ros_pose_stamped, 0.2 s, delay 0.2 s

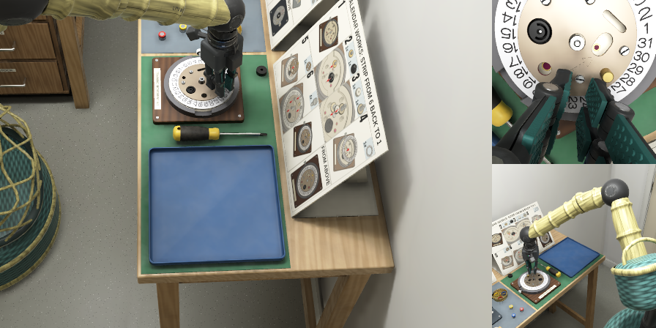R 746 -296 70, 0 -1 -100, 86 51 0, 17. Camera 477 -1299 1396, 18 50 -85, 97 -23 7
pose: {position: {x: 0.7457, y: -0.2956, z: 0.0700}, orientation: {x: 0.493, y: 0.870, z: -0.005, w: 0.005}}
gripper: {position: 0.0170}

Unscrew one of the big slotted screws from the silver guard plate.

pose: {position: {x: 0.7325, y: -0.2974, z: 0.0618}, orientation: {x: 0.814, y: 0.581, z: -0.008, w: 0.001}}
